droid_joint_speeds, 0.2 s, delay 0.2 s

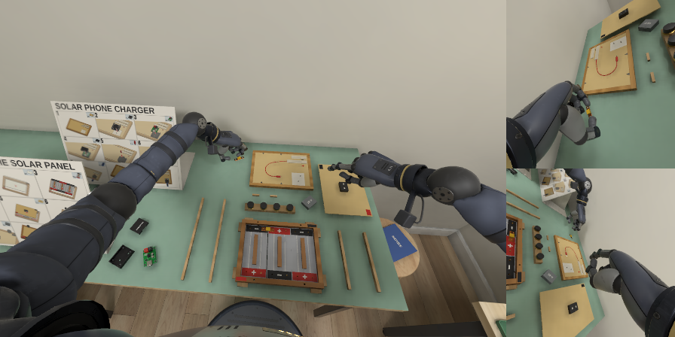R joints 19 66 -31 121 66 -38 -16, 491 -229 192, 34 8 -94, 57 78 27, 0, tips 32 78 94, 29 109 121, 5 40 64, -10 37 59, -22 38 54. L joints 48 21 -43 58 68 -61 -45, 648 138 62, 1 0 -100, -52 85 -1, 13, tips 17 -27 106, 17 -66 108, 7 -43 74, -10 -40 66, -22 -39 59. Torso joints 793. Base. Camera 121 8 678, 62 6 -78, 10 -99 0

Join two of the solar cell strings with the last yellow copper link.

[0.02, -0.02, -0.01, -0.02, 0.00, -0.02, -0.01, 1.00, 0.000, 0.000, 0.000, 0.000, 0.000, 0.000, 0.000, 0.000, 0.000, 0.000, 0.000, 0.000, 0.000, 0.000, 0.000, 0.01, -0.02, 0.00, -0.05, 0.01, 0.00, -0.03, 0.87, 0.000, 0.000, 0.000, 0.000, 0.000, 0.000, 0.000, 0.000, 0.000, 0.000, 0.000, 0.000, 0.000, 0.000, 0.000, 0.000, 0.072, 0.000, -0.03]
